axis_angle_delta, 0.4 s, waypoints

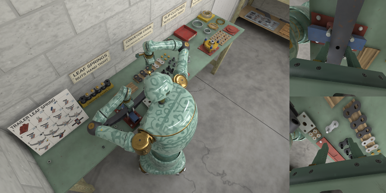R 378 -333 240, 0 0 -100, 78 -62 0, 55. L 360 10 125, 0 0 -100, 97 -26 0, 45. Base. Camera -60 472 1268, 27 -46 -85, -86 -51 0

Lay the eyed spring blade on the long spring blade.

right position: 0.0 0.0 0.1; rotation: 0.10 -0.28 0.95 0.8
left position: 0.0 0.0 -0.8; rotation: 0.93 -0.34 -0.14 0.3; gripper: 3.5
base: 0.0 0.0 0.0
